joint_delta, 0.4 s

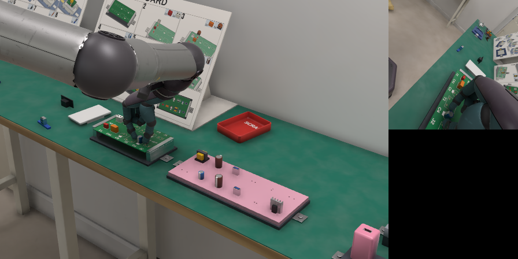R joints 14 104 72 79 -60 66 -92, 406 280 48, -2 1 -100, -82 58 2, 8, tips 15 30 124, 15 63 126, 6 44 73, -10 41 65, -22 40 58. Torso joints 841. Camera 523 -934 726, 0 88 -48, 100 0 0

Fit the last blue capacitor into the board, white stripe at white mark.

R524480508528506489540501t500500500i500501500m500500501r500499501l501499501
